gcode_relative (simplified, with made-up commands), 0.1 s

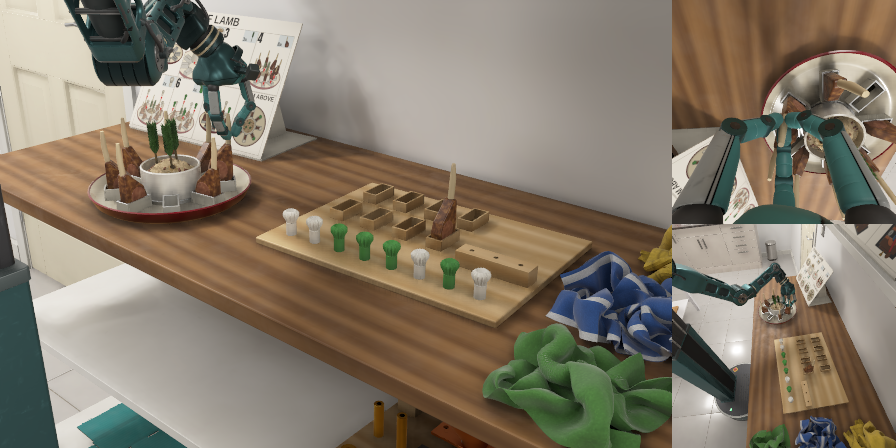R 532 267 981, 7 -4 -100, -85 52 -8, 3, tips 0 -10 151, 9 5 151, -9 5 151. Base. Camera -402 -833 1415, 68 61 -40, 66 -75 -1

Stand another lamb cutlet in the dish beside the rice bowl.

G91 G1 X-0.2 Y0.1 Z-2.5 A0.0 B0.0 C0.0 S12.2
